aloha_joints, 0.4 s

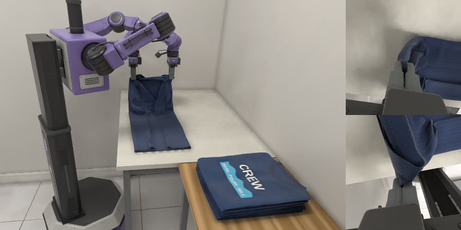R joints 123 20 70 121 -43 -82 141, 336 -6 209, 0 0 -100, -45 -89 0, 5. L joints 117 -15 49 54 -13 -88 50, 541 -95 209, 0 0 -100, -45 -89 0, 7. Torso joints 768. Base. Camera -295 -1230 638, 55 72 -44, 81 -58 6
[2.041, -0.264, 0.863, 0.944, -0.229, -1.528, 0.870, 0.07, 2.141, 0.356, 1.214, 2.110, -0.748, -1.426, 2.457, 0.05, 0.768, 0.000, 0.000, 0.000]

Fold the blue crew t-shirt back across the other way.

[1.972, -0.141, 0.788, 1.030, -0.335, -1.387, 0.750, 0.06, 1.992, 0.127, 1.180, 1.873, -0.854, -1.359, 2.442, 0.02, 0.768, 0.000, 0.000, 0.000]
